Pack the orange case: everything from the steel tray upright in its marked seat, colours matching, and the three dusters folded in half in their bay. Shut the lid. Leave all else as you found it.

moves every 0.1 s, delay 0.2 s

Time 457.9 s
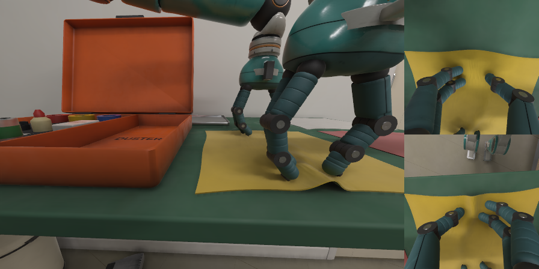C514 R529515284499600500400499503029t500479646i512531647m488519647e603445274 L530515329499600500600501497035t500532646i512477648m488483647e459450312 E512514

Rt500506500m500495500 Lm500506500
Rt500505500m500494500 Lm500507499
Rt500505500m500494499 L501503500t500495499i500503499m500505498
Rt500506500m500498499 Lt500484496i500511497m500512495
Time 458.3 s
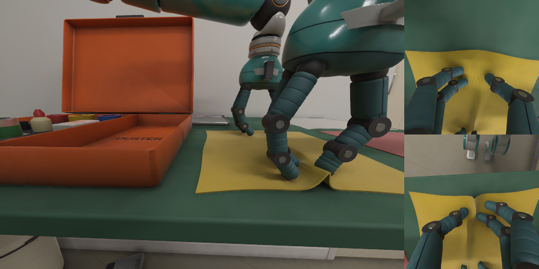C514 R529515284499600500400499503019t500487646i512530647m488515647e603445274 L530515329499600500600501497032t500532646i512479647m488487648e458450312 E512514

Rt500505500i500501500 L501502500t500475492i500518494m500519491
Rt500506500 Lt500474490i500519493m500519491
Rt500506500 Lt500482492i500515494m500515493
Rt500502499i500499500 L500501500t500487495i500510497m500513495
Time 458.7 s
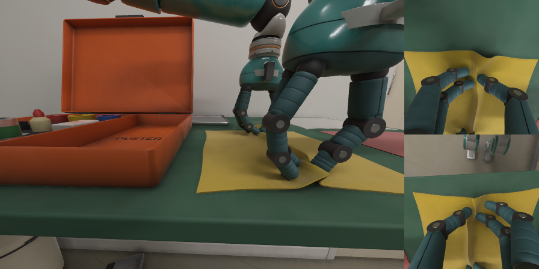C514 R529515284499600500400499503013t500492646i512531647m488514647e603445274 L530515329499600500600501497000t500514641i512492643m488501642e458450312 E512514

Rt500511494i500491498m500491497 L500502501
R499502500t500520488i500483496m500483494 Lt500487494i500509497m500513494
Rt500524485i500478494m500479491 L500503500t500486493i500510496m500514493
R501501500
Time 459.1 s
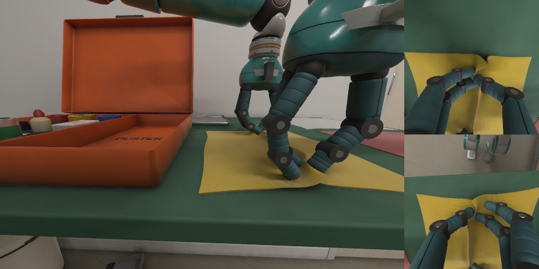C514 R529515284499600500400499503004t500498644i512527646m488511646e603445274 L530515329500600500600500497000t500511641i512497642m488503643e458450312 E512514

R501502500m500479491 Lt500485493m500514493
Rt500521487 L500502501i500510495
Lm500514493
Lt500484493m500515493
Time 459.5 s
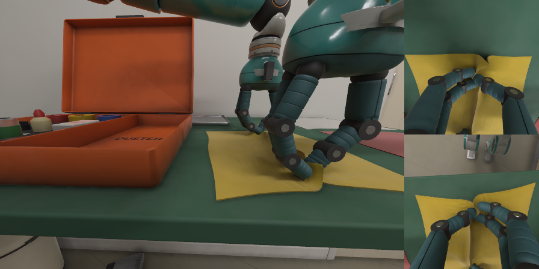C514 R529515284499600500400499503000t500500643i512519644m488512646e603445274 L530515328500600500600500497000t500511641i512498642m488503643e458450312 E512514

Li500511495
Lm500515492
Rt500521486 Lt500483492i500512495m500516492
Lm500516491
Li500512494
Lt500482491i500513494
hold
R500501500 L501503500
R500499500 L501501500i500513493
R500495500 L501498501
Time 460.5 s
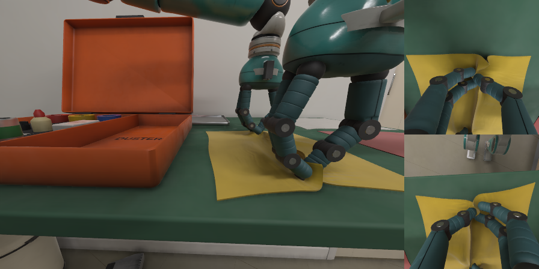C514 R529515284499600500400499503000t500500643i512519644m488512646e603445274 L530515329499600500600501496000t500511642i512498644m488504644e458450312 E512514

R500492500m500478490 L501494501t500482491
R500489500i500491497 L501489500
R500487500m500477490 L500486500
R500486500 L500486501
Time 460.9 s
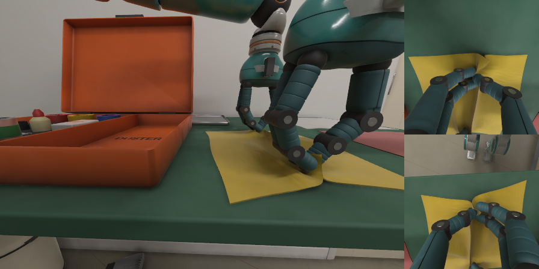C514 R529513284499600500400499503000t500501643i512515643m488512646e603444274 L530513328499600500600501496000t500510642i512499644m488504644e458450312 E512514

R500487500 L500487501
R500488500 L500489500500499500500
R500490499499499499500 L500491500
R500493500 L500494500
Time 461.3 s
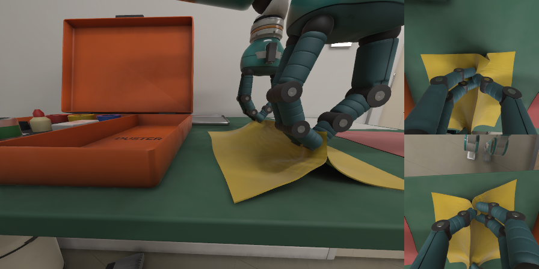C514 R529507284499600500400499503000t500501643i512515643m488512647e603441272 L530507329499600500600501497000t500510642i512499644m488504644e458447311 E512514

R500496500500500500500 L500496501
L500498501
hold
hold
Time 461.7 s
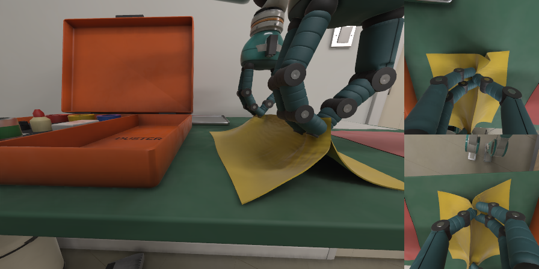C514 R529504284500600500400500503000t500501643i512515643m488512647e603440272 L530504329500600500600500497000t500510642i512499644m488504644e458445311 E512514

hold
R500498500 L500499500
R500496500 L500497500
R500493500 L499493500
R500491500 L499490500
R501487500 L499487500
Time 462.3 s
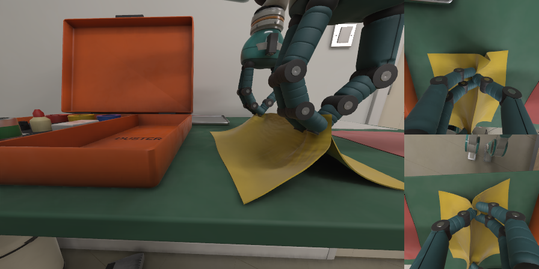C514 R529503284500600500400500503000t500501643i512515643m488512647e603439272 L530504328499600500600501497000t500510642i512499644m488504644e458445311 E512514

R501484500e499489495 L499484500
R499481500 L498481501
R497479501 L496480501
R494480502 L491481502
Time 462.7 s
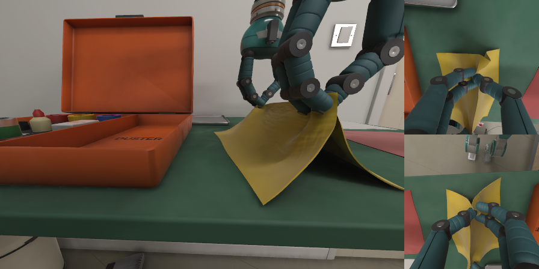C514 R529498284500600500400500503000t500501643i512515643m488512647e603436270 L530498328499600500600501497000t500510642i512499644m488504644e458442310 E512514

R491482503 L487482503
R487485504 L484485503
R484488504 L483488504
R484491504 L483490504t500483491i500513493m500513492
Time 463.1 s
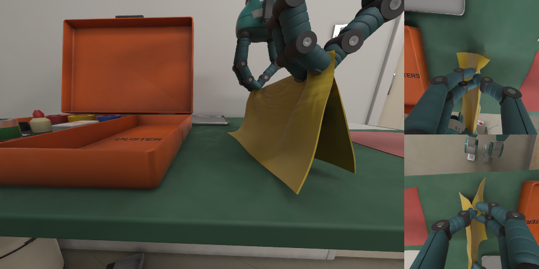C514 R527490285500600500400500503000t500501643i512515643m488512647e600432270 L526490329500600500600500497000t500510642i512499644m488504644e455438309 E512514

R485493504 L484493504500500500500
R488494503 L487495503
R490495502 L490496502
R494497502 L493497502
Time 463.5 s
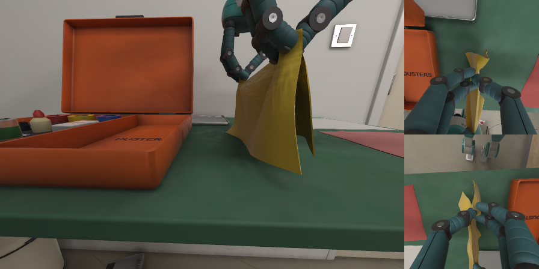C514 R520485287500600500400500502000t500501643i512515643m488512647e594430273 L519485331500600500600500497000t500508642i512499644m488508643e449436309 E512514

R496498501 L496498502
L498499501
hold
hold
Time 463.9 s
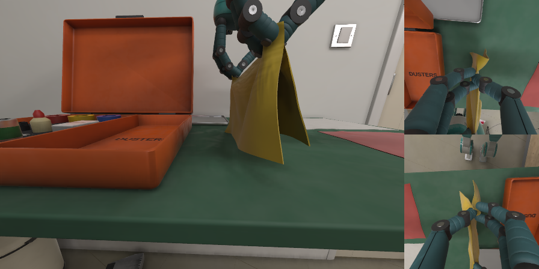C514 R518484287500600500400500502000t500501643i512515643m488512647e591429274 L516484331500600500600500497000t500508642i512499644m488508643e446436309 E512514

hold
hold
hold
hold
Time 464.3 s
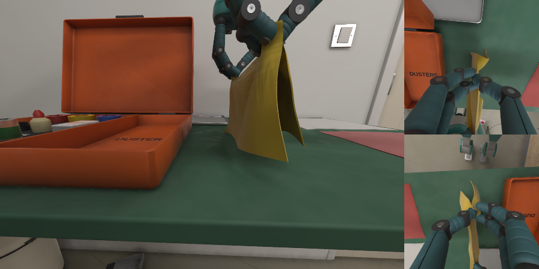C514 R517483287500600500400500502000t500501643i512515643m488512647e591429274 L516484332500600500600500497000t500508642i512499644m488508643e445436309 E512514

hold
hold
hold
hold
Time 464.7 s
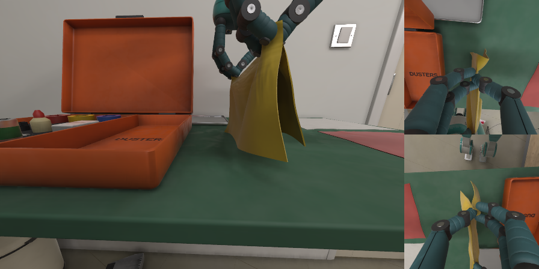C514 R517483287500600500400500502000t500501643i512515643m488512647e591429274 L516484332500600500600500497000t500508642i512499644m488508643e445436309 E512514

hold
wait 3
R499499500 L499499500
R497499501 L498497501
R495497501 L495494501
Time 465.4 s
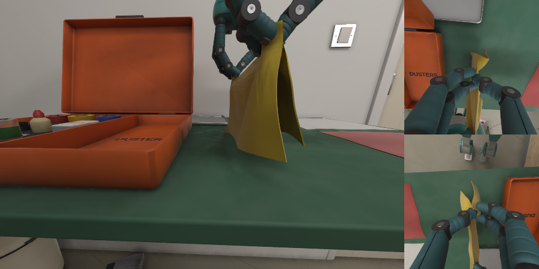C514 R517483287500600500400500502000t500501643i512515643m488512647e591429274 L516484332500600500600500497000t500508642i512499644m488508643e445436309 E512514

R494496502 L493492502
R491495502e491494501 L491490502
R489494503 L490488503
R487492503 L487486503
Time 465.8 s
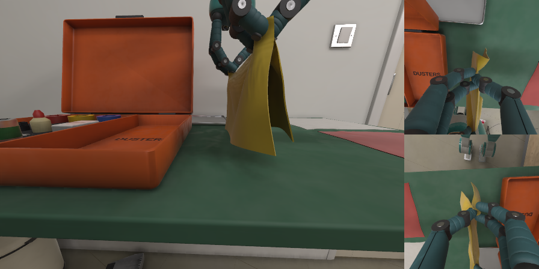C514 R515482288500600500400500502000t500501643i512515643m488512647e589429275 L513481332500600500600500497000t500508642i512499644m488508643e444435309 E512514

R485491504 L485484504
R484492504 L483484504
R482494504500501500500 L481486504e485493496
R479496503 L480490503e483494496
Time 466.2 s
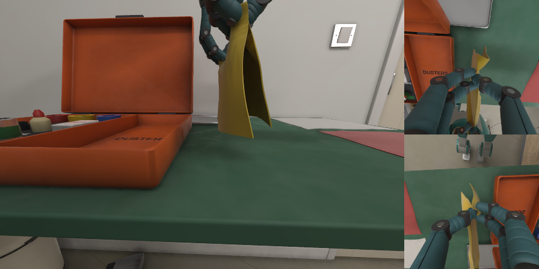C514 R509478290500600500400500502000t500501643i512515643m488512647e583426276 L508475334500600500600500497000t500508642i512499644m488508643e440433308 E512514

R477497503 L479494503e482497497
R475499503 L478498503e482500498
R475501503 L478500502e481502498
R476501502 L478501502e480502497
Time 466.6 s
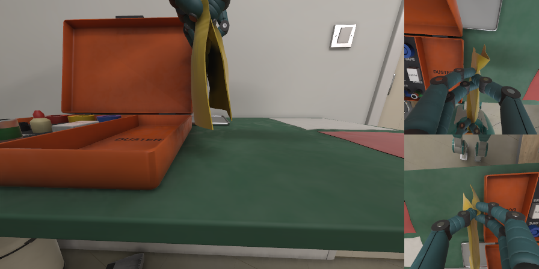C514 R501477291500600500400500503000t500501643i512515643m488512647e575425278 L500471335500600500600500497000t500508642i512499644m488508643e433431307 E512514

R476500502 L478500502e480500496
R475501502 L478500502
R475502503 L478501502
R477504503 L478504502
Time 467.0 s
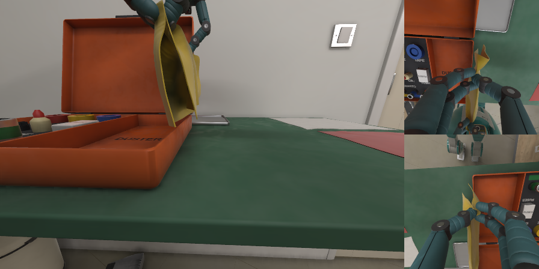C514 R489477292500600500400500503000t500501643i512515643m488512647e564425280 L489471336500600500600500497000t500508642i512499644m488508643e425431305 E512514

R478506502 L480505502
R485512501 L487510502
R493518500e493504502 L495516501
R501519500e502506503 L501518501
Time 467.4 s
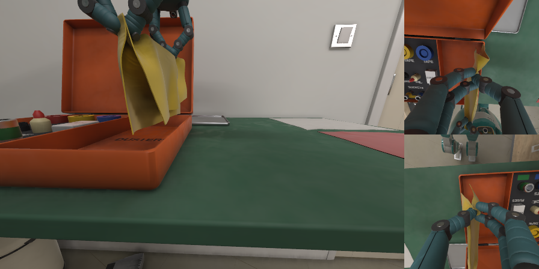C514 R480479293500600499400500503000t500501643i512515643m488512647e554426282 L481473336500600500600500497000t500508642i512499644m488508643e417433304 E512514

R506516500e505505503 L505515500
R508511500e507505503 L507511500
R508508499 L507508500
R506505499 L505506500
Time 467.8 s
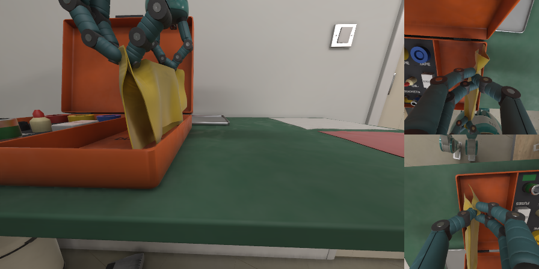C514 R480487293500600500400500503000t500501643i512515643m488512647e553428283 L481480336500600500600500497000t500508642i512499644m488508643e415436304 E512514

R504503500 L504503500
hold
L501500500500500499500
hold
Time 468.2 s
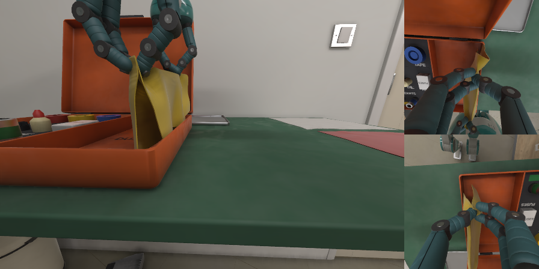C514 R482489293500600500400500503000t500501643i512515643m488512647e556429284 L483482336500600500600500497000t500508642i512499644m488508643e416436305 E512514

hold
hold
hold
hold
hold
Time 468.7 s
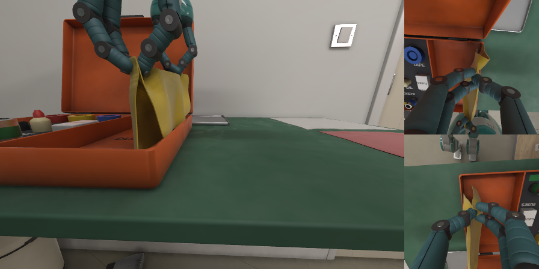C514 R482489293500600500400500503000t500501643i512515643m488512647e556429284 L483482336500600500600500497000t500508642i512499644m488508643e416437305 E512514

hold
R500501500 L499501500
R499503500 L498503500
R498506499 L497506500
R498508499 L496509500
R496511500 L494512500
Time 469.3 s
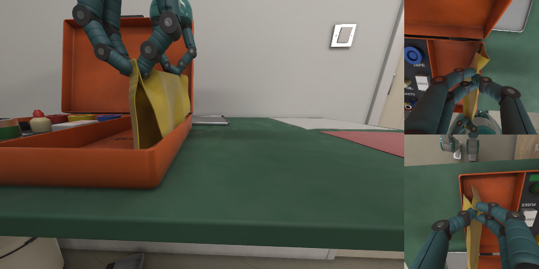C514 R482490293500600500400500503000t500501643i512515643m488512647e556430284 L482483336500600500600500497000t500508642i512499644m488508643e416437305 E512514

R494513500 L491513500
R491513499 L489513500
R490512499 L488513499
R489512500 L487512499
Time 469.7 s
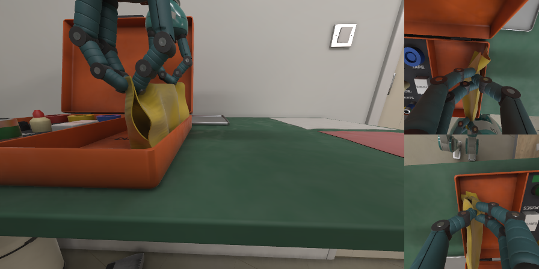C514 R480494293500600500400500503000t500501643i512515643m488512647e554432285 L480487336500600500600500497000t500508642i512499644m488508643e413439305 E512514

R489512500 L486511500
R489511500 L486512500
R489510500e488502500 L486512500
R488510500 L486511500
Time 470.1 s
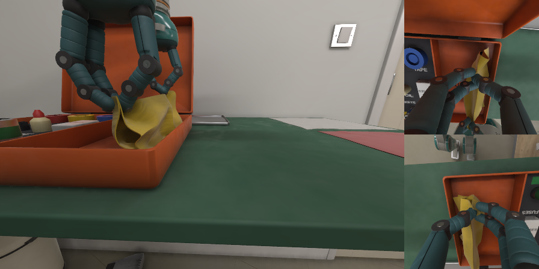C514 R475500293500600500400500504000t500501643i512515643m488512647e550435286 L474493336500600500600500497000t500508642i512499644m488508643e407441303 E512514

R488510499 L486511500
R488511499 L486512500
R488510500 L486511501
R489510500 L486511500
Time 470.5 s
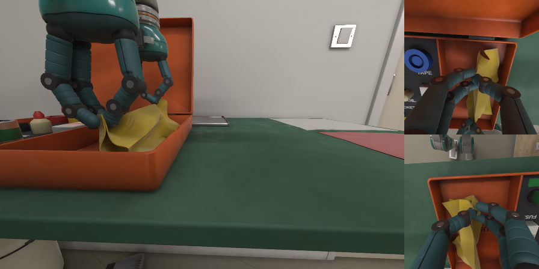C514 R470505292500600500400500504000t500501643i512515643m488512647e544437286 L468499336500600500600500497000t500508642i512499644m488508643e402444301 E512514

R490509500 L487510500
R491507500 L489508500
R492506500 L491507500
R495504500 L494505500
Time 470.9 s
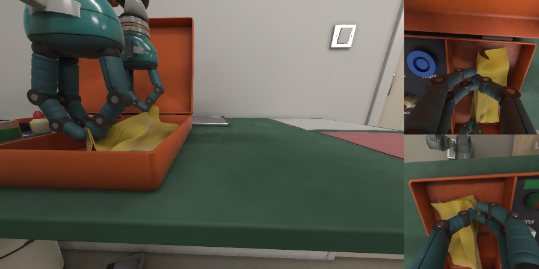C514 R466508292500600500400500504000t500501643i512515643m488512647e540440286 L462503336500600500600500497000t500508642i512499644m488508643e397446299 E512514

R497502500 L496503500
R498501500
hold
hold
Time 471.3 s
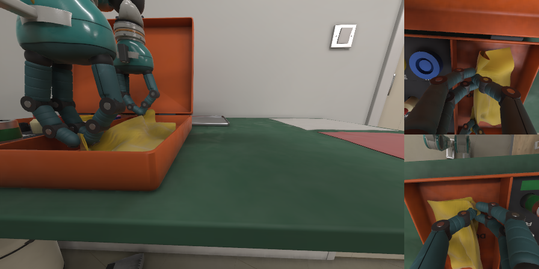C514 R463510293500600500400500504000t500501643i512515643m488512647e537441286 L459505336500600500600500497000t500508642i512499644m488508643e395447298 E512514

hold
L499500501
R499499500 L498501501
R497499500 L495501500
R495499499 L493502500
R495498499 L492502500
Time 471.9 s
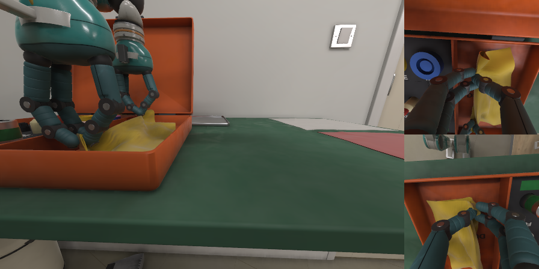C514 R463510293500600500400500504000t500501643i512515643m488512647e537442286 L459505336500600500600500497000t500508642i512499644m488508643e395447298 E512514

R496498500 L493502500
R497499500 L495501500
L496501501
R499499499
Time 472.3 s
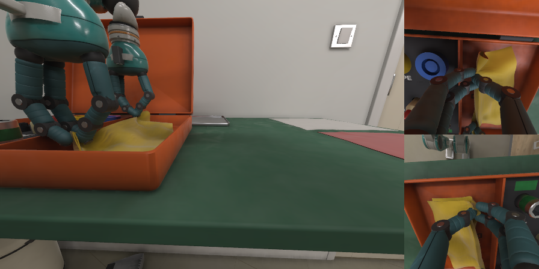C514 R461509293500600500400500504000t500501643i512515643m488512647e535442286 L456506336500600500600500497000t500508642i512499644m488508643e393447296 E512514

R499500500
hold
hold
hold
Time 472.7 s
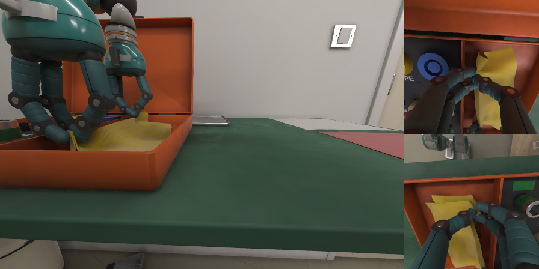C514 R460509292500600500400500504000t500501643i512515643m488512647e534442285 L455506336500600500600500497000t500508642i512499644m488508643e392447296 E512514

Rt500520487 Lm500510493
Rt500511492i500495499m500484493 Lt500490495i500506496m500502497
Rt500493500i500500502m500497498 Lt500502501i500493501m500486502
Rt500481502i500504503m500506500 Lt500511503i500484503m500475504
Rt500479503i500504503m500508501 Lt500514504i500483503m500475504
Rt500484502m500509501 Li500487502m500481504
Rt500494501m500504501 Lt500505501i500494501m500492501
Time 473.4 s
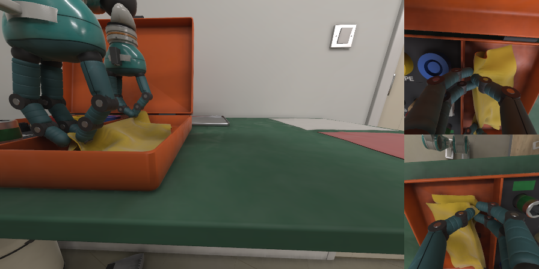C514 R460509292500600500400500503003t500494643i512516645m488511646e534442285 L455506336500600500600500497000t500509642i512492645m488499643e392447296 E512514

Rt500499500m500501500 Li500495501
Lt500499500m500497501
Lt500499500m500497501
Li500496501m500497501
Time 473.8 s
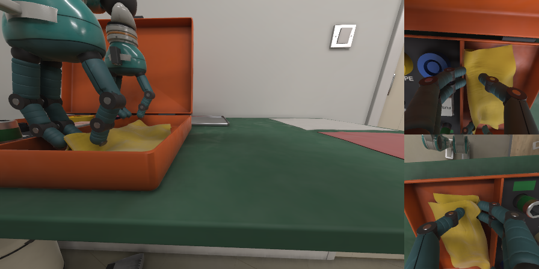C514 R460509292500600500400500504023t500479646i512519647m488519647e534442285 L455506336500600501600500497021t500521645i512483646m488483646e392447296 E512514

Li500496501m500497501
Lm500497501
Li500496501m500497501
Lm500497501
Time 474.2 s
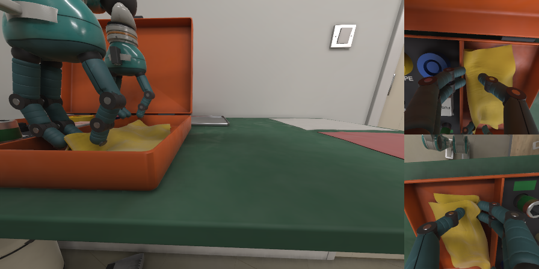C514 R460509292500600500400500504023t500479646i512519647m488519647e534442285 L455506336500600501600500497021t500520645i512482646m488482646e392447296 E512514

Lm500497501
hold
hold
R499498500 L499500500i500497501
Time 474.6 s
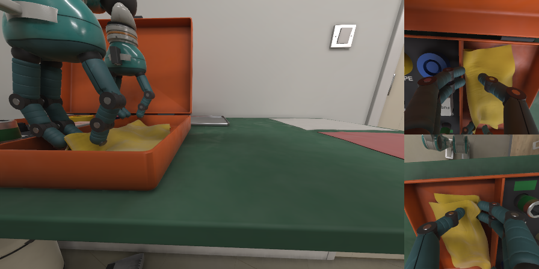C514 R460509292500600500400500504023t500479646i512519647m488519647e534442285 L455506336500600500600500497022t500520645i512481646m488481647e392447296 E512514

R497496500 L498499500
R494494500 L496496500
R493491500 L495493499i500498501
R494487500 L497489499i500501500m500500499e499492496
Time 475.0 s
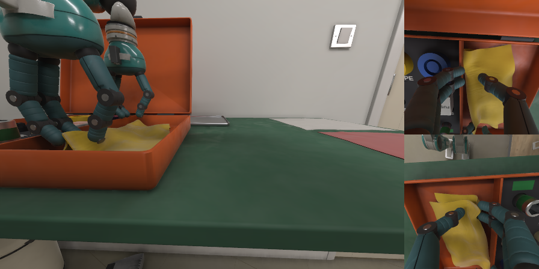C514 R459508292500600500400500503023t500479646i512519647m488519647e534441285 L454506336500600500600500497023t500520645i512480647m488480647e392447295 E512514

R496483500e494490495 L499485499i500502499m500501499
R498480499e497486494 L501483499i500503499m500502499
R500478499 L503481499m500501500
R502481498 L504483499
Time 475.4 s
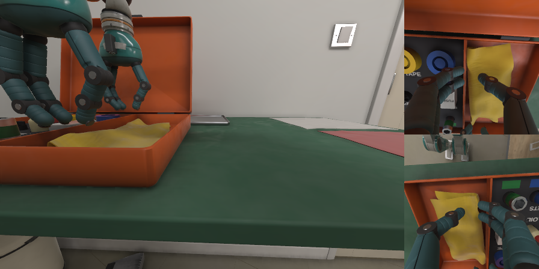C514 R457501292500600500400500503023t500479646i512519647m488519647e531439284 L453500336500600500600500497023t500520645i512480647m488480646e391444294 E512514

R502481499 L504483499
R501483499 L504485499
R501487499 L503488499
R501491499 L502492499
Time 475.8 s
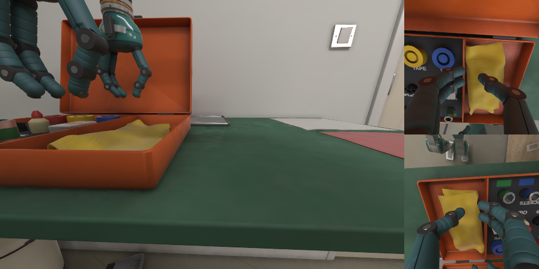C514 R458493292500600500400500503023t500479646i512519647m488519647e532434282 L455493335500600501600500497022t500520645i512481646m488481646e393442294 E512514

R500494500 L501495500
R500497500
L500499500
R500500500
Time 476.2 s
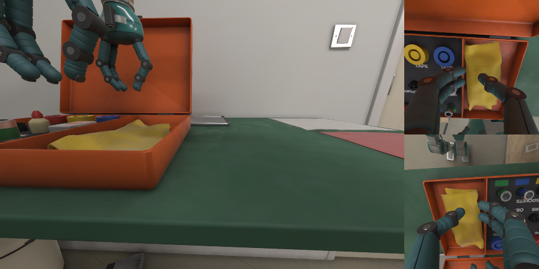C514 R458490291500600500400500503023t500479646i512519647m488519647e532432281 L456490335500600500600500497022t500520645i512481646m488481646e394441294 E512514

hold
Rt500496500i500504500m500504500 Lt500505500i500495500m500496500
R502500500t500488500i500512500m500512500 L503500500t500513500i500487500m500487500
R505500500t500488500i500512500m500512500 L506500499m500488500
R510500499 L511499499
R515500499 L515499498
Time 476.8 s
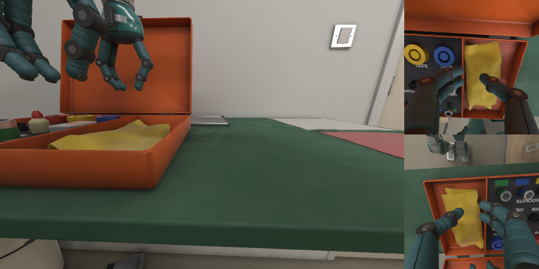C514 R458490291500600500400500503031t500475646i512523647m488523647e532432281 L456489335500600500600500497032t500525645i512476647m488476647e394440295 E512514

R519500498 L521499498
R523500498e522494502 L525499497
R526500498 L529498497
R528500498 L531498497
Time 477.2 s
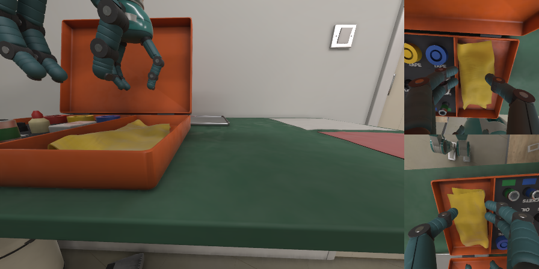C514 R464490291500600500400500503048t500467646i512531647m488531647e539432283 L462489335500600500600500497047t500533645i512468647m488468647e398440297 E512514

R529500498500499499500 L532498497
R530500498 L532499496
R529499497 L532498496
R529500497 L532498496e527494508
